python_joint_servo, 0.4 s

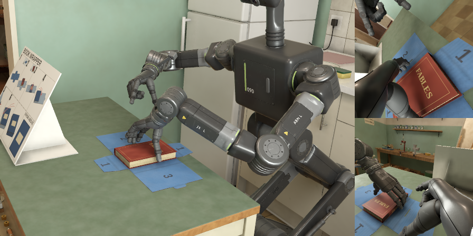R joints 50 71 -37 130 63 -39 56, 477 -163 121, 18 61 -77, 93 15 34, 72, tips 15 -12 123, 15 106 124, 6 43 75, -10 40 66, -21 39 60. L joints 69 16 -49 86 72 -81 -41, 547 -15 19, 17 -1 -98, 2 100 0, 96, tips 16 27 115, 21 -124 112, 4 -121 117, -13 -120 114, -28 -116 94. Torso joints 176. Base. Camera 1144 1033 589, -52 -78 -35, -84 54 5
right.servo_j([0.874, 1.233, -0.654, 2.278, 1.105, -0.675, 0.970])
right.gripper.move(0.072)
right.move_thumb(0.015, -0.012, 0.123)
right.move_index(0.015, 0.106, 0.124)
right.move_middle(0.006, 0.043, 0.075)
right.move_ring(-0.010, 0.040, 0.066)
right.move_little(-0.021, 0.039, 0.060)
left.servo_j([1.211, 0.275, -0.850, 1.501, 1.248, -1.408, -0.720])
left.gripper.move(0.096)
left.move_thumb(0.016, 0.027, 0.115)
left.move_index(0.021, -0.124, 0.112)
left.move_middle(0.004, -0.121, 0.117)
left.move_ring(-0.013, -0.120, 0.114)
left.move_little(-0.028, -0.116, 0.094)
torso.move(0.176)
base.move(0.000, 0.000, 0.000)

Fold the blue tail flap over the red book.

right.move_thumb(0.015, -0.012, 0.124)
right.move_ring(-0.010, 0.041, 0.066)
right.move_little(-0.021, 0.039, 0.059)
left.servo_j([1.218, 0.273, -0.848, 1.501, 1.251, -1.414, -0.715])
left.move_thumb(0.015, 0.027, 0.115)
left.move_index(0.021, -0.120, 0.115)
left.move_ring(-0.012, -0.120, 0.113)
left.move_little(-0.029, -0.117, 0.091)
